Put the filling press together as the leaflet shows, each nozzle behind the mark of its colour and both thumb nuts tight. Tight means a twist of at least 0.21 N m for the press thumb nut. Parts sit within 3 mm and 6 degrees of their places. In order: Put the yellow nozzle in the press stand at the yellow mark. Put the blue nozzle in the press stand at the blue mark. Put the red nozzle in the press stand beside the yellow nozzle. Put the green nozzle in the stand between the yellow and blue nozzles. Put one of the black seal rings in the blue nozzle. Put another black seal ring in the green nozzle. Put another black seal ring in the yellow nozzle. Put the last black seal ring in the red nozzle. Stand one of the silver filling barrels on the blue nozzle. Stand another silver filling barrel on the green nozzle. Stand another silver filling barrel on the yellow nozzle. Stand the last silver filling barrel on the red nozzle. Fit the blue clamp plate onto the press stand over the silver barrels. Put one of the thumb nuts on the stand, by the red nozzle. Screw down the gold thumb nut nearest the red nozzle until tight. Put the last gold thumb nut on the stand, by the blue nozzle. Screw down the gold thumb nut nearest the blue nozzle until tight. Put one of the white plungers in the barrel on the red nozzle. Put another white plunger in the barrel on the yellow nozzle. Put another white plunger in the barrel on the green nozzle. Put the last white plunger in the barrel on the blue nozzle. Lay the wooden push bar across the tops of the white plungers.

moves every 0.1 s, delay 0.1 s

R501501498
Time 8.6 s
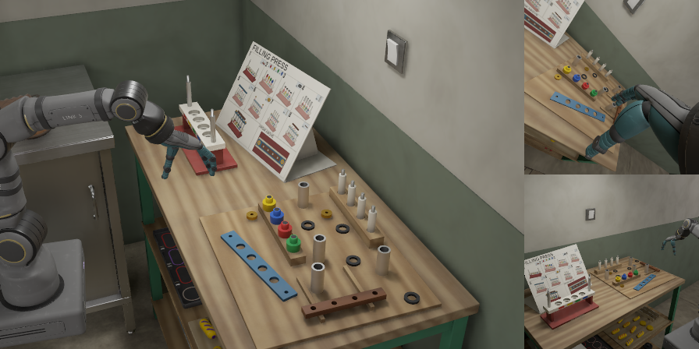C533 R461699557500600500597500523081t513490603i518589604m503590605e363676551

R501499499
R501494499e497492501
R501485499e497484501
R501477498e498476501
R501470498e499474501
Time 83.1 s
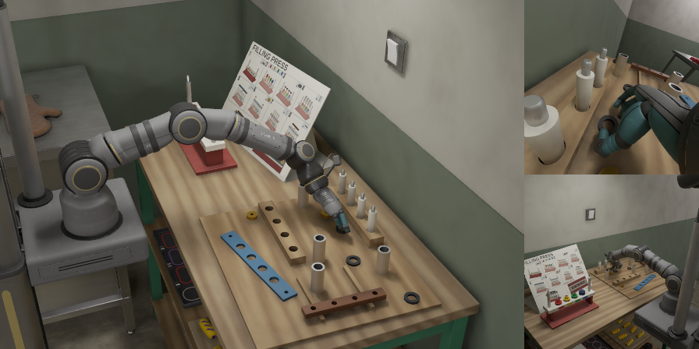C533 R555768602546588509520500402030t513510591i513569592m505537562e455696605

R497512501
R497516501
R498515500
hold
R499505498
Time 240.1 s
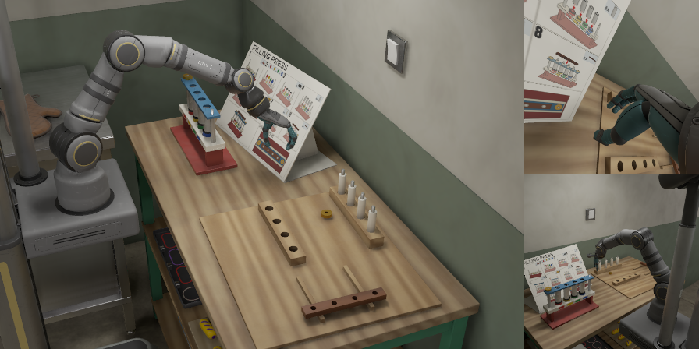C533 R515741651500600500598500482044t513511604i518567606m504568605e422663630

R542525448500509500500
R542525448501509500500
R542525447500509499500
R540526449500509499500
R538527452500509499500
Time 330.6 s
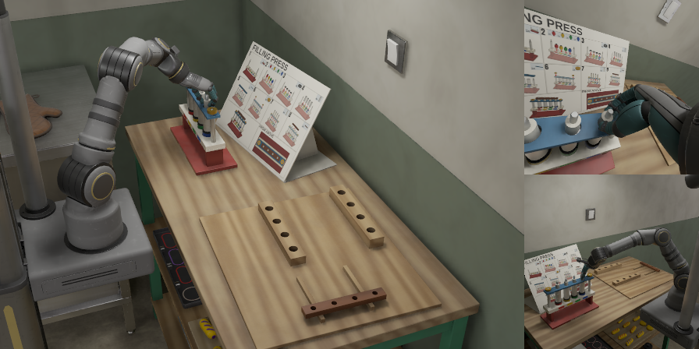C533 R460724692512593536595500468017t512525605i518555605m504553605e420661603

Rt500498500i500503500m500503500
Rt500493500i500506500m500506500
Rt500489499i500510500m500511500
Rt500490499
Ri500505500
hold
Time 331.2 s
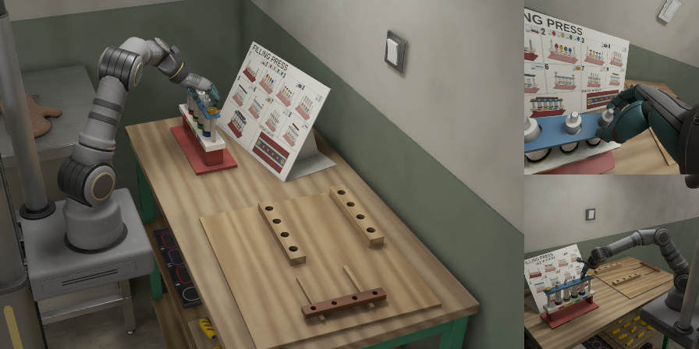C533 R460724692512593536595500468039t512514604i518566605m504565605e420661604

hold
R500498498
R500490498
R500480497
R501468493
R504462487500502500500
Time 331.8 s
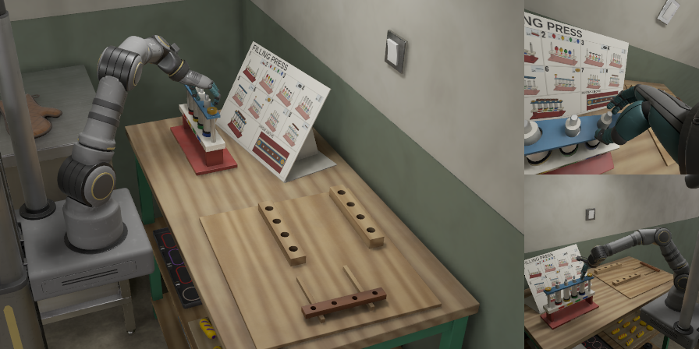C533 R460720692513593536595500468040t512513604i518566605m504565605e419660602

R513467472499504501500
R522479456498507502500
R529495444497509503500
R531506440497509503500
R531514439497509503500
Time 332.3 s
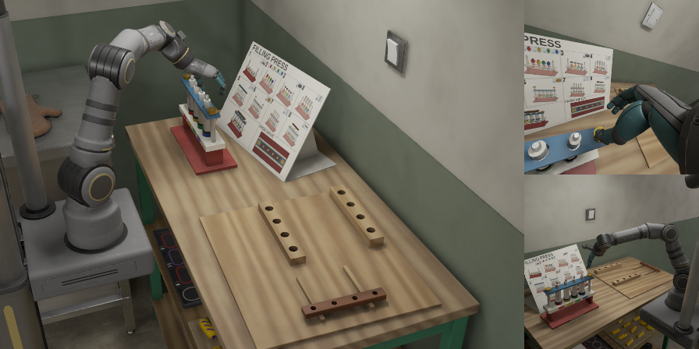C533 R468710678513594533592501460040t512513604i518566605m504565605e416654591

R531517439497509503500
R530518439497510503500
R531518439496510503500
R531517439496510503500
R531518439497509503500
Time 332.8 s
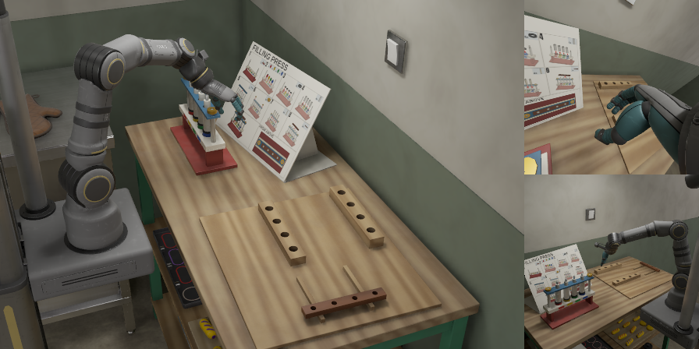C533 R481717652513595527585503448040t512513604i518566605m504565605e413651583

R530518439497509503500
R530518439497509503500
R531518439497510503500
R531518440497510503500
R531518440497510503500
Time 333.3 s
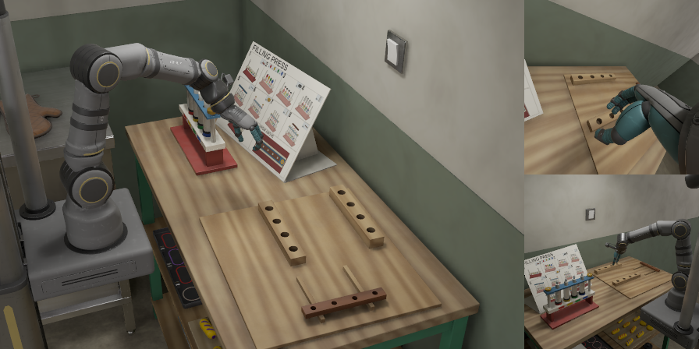C533 R495725627512597521577504437040t512513604i518566605m504565605e414650579

R531518440497509503500
R531518439497509503500
R531517439497509503500
R531518439497509502500
R531518440497509502500e528509495
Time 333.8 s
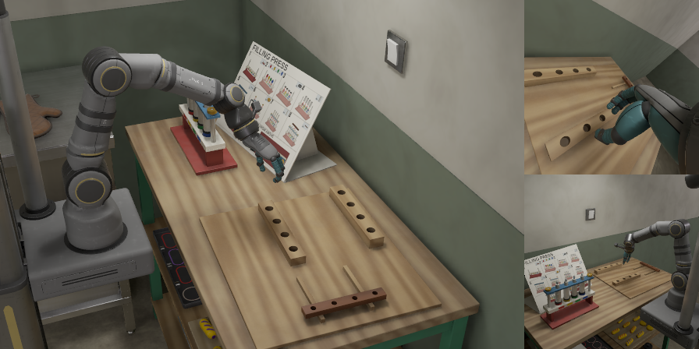C533 R509732601509598515568505427040t512513604i518566605m504565605e422652578

R531518440497510502500
R531518440497510503500
R531518440497510503500
R531518439497509502500
R531518440497509502500
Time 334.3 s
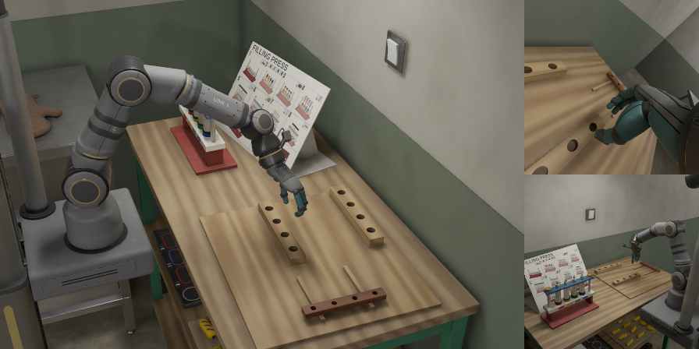C533 R522740576507599510556504418040t512513604i518566605m504565605e435658574

R531518439497509502500
R531518440497509502500
R531518440497509502500
R531518440497509502500
R531519441497509502500
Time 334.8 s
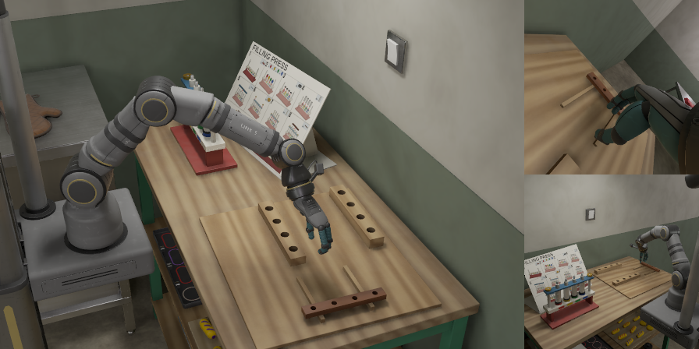C533 R535747551504600505545503411040t512513604i518566605m504565605e449669568

R530520444497509502500
R527522449497508502500
R520526461498507502500
R513528475
R506521487499502500500
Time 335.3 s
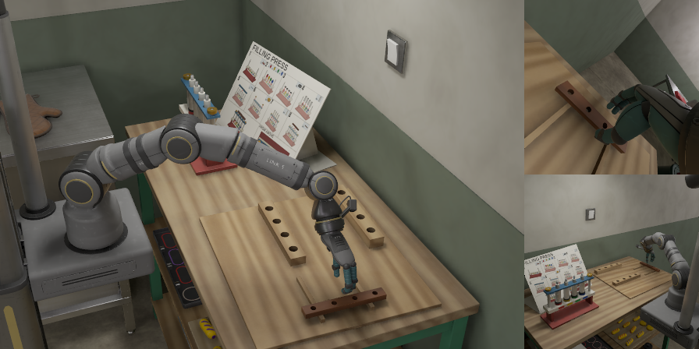C533 R547757530500600501533501406040t512513604i518566605m504565605e461689562

hold
R501504498
hold
hold
hold
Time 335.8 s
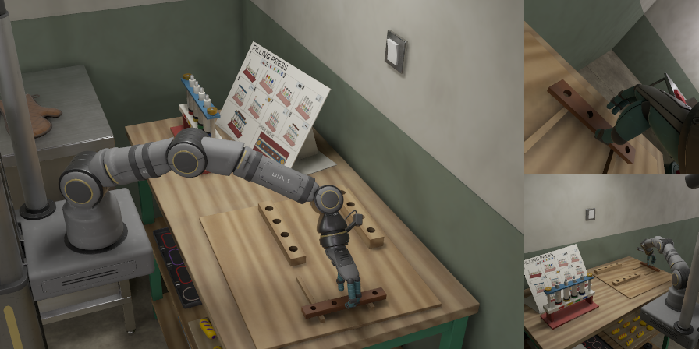C533 R548761528500600500533500405040t512513604i518566605m504565605e462691561

hold
hold
R501501499
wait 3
R498506501
R497511502
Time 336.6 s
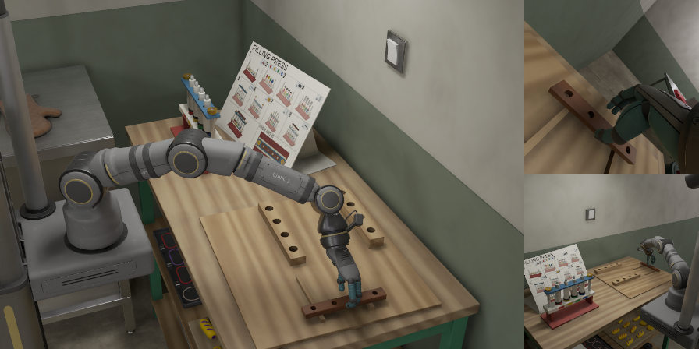C533 R548761528500600500533500405040t512513604i518566605m504565605e462692562

R497515502
R498515500
R499511499
hold
hold
